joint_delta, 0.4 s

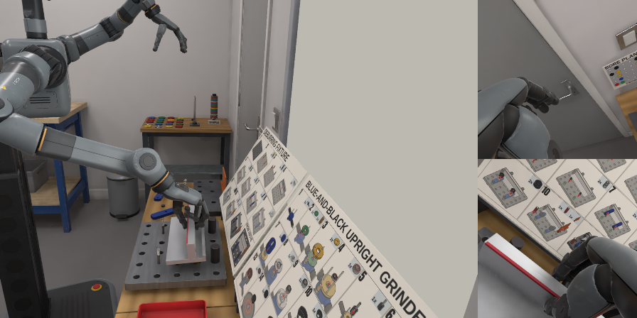R joints -38 67 8 106 39 -31 36, 409 -584 932, 7 -4 -100, 95 -29 8, 14, tips 17 32 123, 25 63 125, 6 63 124, -14 43 56. L joints 101 57 -54 96 -100 99 -121, 513 31 1384, 0 0 -100, -100 0 0, 96, tips 17 13 122, 29 -106 123, 6 -107 125, -18 -107 121. Torso joints 779. Base. Camera 159 -1385 1412, 41 85 -32, 91 -42 4

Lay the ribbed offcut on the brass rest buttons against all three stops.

R513497493503489489508487t505533484i498481492m500485492r500500500 L498504502505501500501500 B500500500
